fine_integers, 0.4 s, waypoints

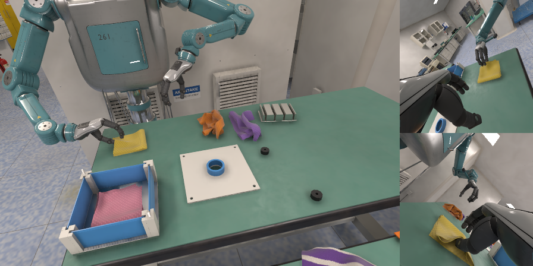R 384 -49 37, 2 67 -74, 2 74 67, 26, tips 15 26 124, 21 67 125, 4 67 125. L 344 185 142, 6 -7 -100, -65 75 -9, 62, tips 15 -8 124, 21 -86 125, 4 -85 125. Base. Camera 1102 175 503, -81 10 -57, 18 98 -8
38387,-4916,3674,369,29247,11260,2641,1512,2592,12436,2084,6726,12548,399,6739,12508,34385,18531,14176,-10848,29074,-1310,6195,1473,-839,12427,2134,-8552,12541,445,-8518,12510,0,0,0

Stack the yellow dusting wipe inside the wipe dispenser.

38413,-12248,6479,363,29244,11261,2603,1508,2614,12438,2086,6688,12552,406,6782,12485,34388,18533,14175,-10848,29073,-1309,6187,1481,-888,12427,2134,-8510,12540,459,-8566,12533,1,4,0
